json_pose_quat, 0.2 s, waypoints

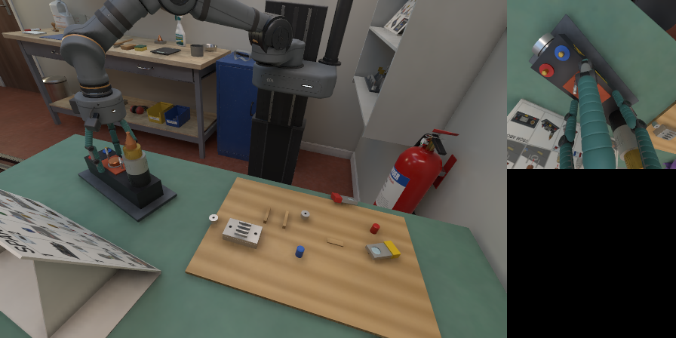R 550 -374 81, 0 0 -100, -94 33 0, 89. Base. Camera 1008 124 507, -78 -16 -60, -26 96 8
{"arm": {"position": [0.550, -0.374, 0.081], "rotation": [0.001, -0.578, 0.816, -0.002], "gripper": 0.089}, "base": [0.000, 0.000, 0.000]}

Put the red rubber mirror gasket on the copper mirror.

{"arm": {"position": [0.550, -0.374, 0.080]}}
